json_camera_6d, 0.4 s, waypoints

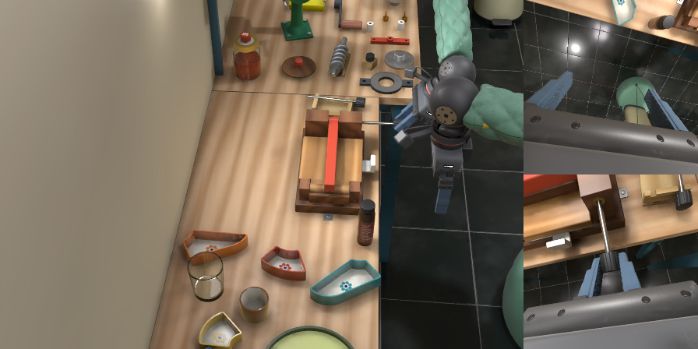R 361 -134 1961, -55 54 64, 11 -71 69, 25. L 343 19 1448, 4 70 72, 11 -72 69, 110. Base. Camera 1420, -4 -70 -72
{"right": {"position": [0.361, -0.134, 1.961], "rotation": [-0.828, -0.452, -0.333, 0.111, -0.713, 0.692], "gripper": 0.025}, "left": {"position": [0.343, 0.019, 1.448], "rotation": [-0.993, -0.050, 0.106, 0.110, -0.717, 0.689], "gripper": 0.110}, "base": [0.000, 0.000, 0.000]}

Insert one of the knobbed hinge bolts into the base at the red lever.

{"right": {"position": [0.299, -0.137, 1.967], "rotation": [-0.826, -0.454, -0.335, 0.110, -0.712, 0.693], "gripper": 0.016}, "left": {"position": [0.343, 0.019, 1.448], "rotation": [-0.993, -0.050, 0.107, 0.110, -0.718, 0.688], "gripper": 0.110}, "base": [0.000, 0.000, 0.000]}
